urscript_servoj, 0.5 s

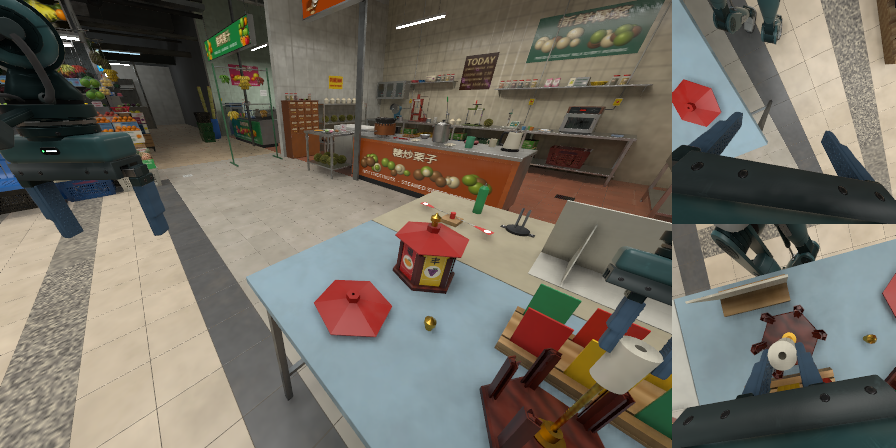R joints 22 115 -19 118 -49 91 -111, 268 -384 253, -20 26 -94, 79 61 0, 31. L joints 134 55 -105 97 -62 108 -137, 409 292 373, -1 0 -100, 0 100 0, 110. Torso joints 374. Base. Camera 120 -5 528, 87 -4 -48, -5 -100 0
servoj([0.3894, 2.0101, -0.3252, 2.0598, -0.8514, 1.5854, -1.9291]) # right
rq_move(182) # right
servoj([2.3386, 0.9611, -1.8334, 1.6946, -1.0845, 1.8933, -2.3859]) # left
rq_move(0) # left
set_torso([0.374])
set_base([0.000, 0.000, 0.0000])

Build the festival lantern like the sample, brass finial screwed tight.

servoj([0.3822, 1.9798, -0.3855, 2.0797, -0.9067, 1.5312, -1.9319]) # right
rq_move(254) # right
servoj([2.3366, 0.9543, -1.8339, 1.6901, -1.0842, 1.8923, -2.3849]) # left
set_base([0.000, 0.000, -0.0001])
